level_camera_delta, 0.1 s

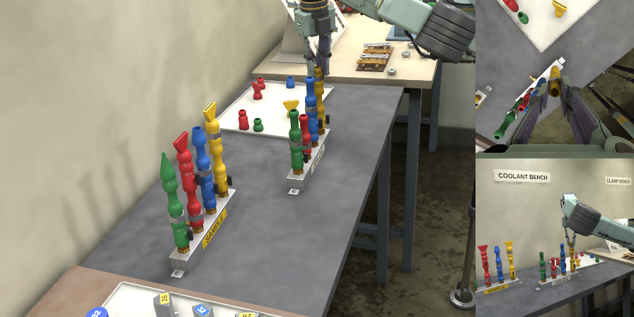R 137 518 1290, 0 100 0, 92 0 39, 20. Base. Camera 717, -6 50 86, 99 12 0

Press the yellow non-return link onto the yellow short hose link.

R501498500499500500480 B500500500
